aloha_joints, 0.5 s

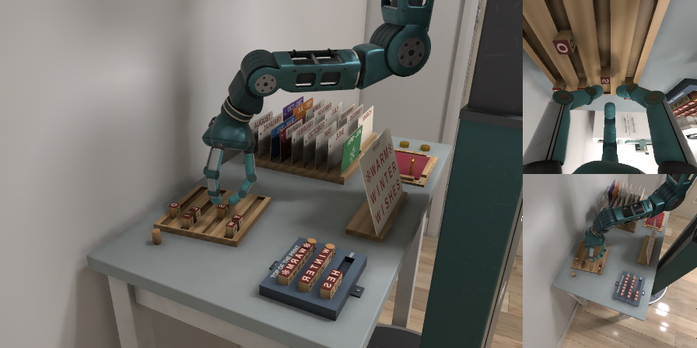R joints -50 -4 96 -20 -64 -103, 293 284 62, -12 39 -91, -95 21 21, 24, tips 0 -21 153, 17 10 152, -17 10 152. Torso joints 825. Base. Camera -238 854 472, 55 -72 -43, -80 -60 -1
[-0.881, -0.078, 1.672, -0.342, -1.114, -1.799, 0.16, 0.000, -0.021, 0.153, 0.017, 0.010, 0.152, -0.017, 0.010, 0.152, 0.825, 0.000, 0.000, 0.000]

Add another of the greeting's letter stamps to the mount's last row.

[-0.847, -0.072, 1.652, -0.335, -1.085, -1.826, 0.16, 0.000, -0.021, 0.153, 0.018, 0.010, 0.152, -0.018, 0.010, 0.152, 0.825, 0.000, 0.000, 0.000]
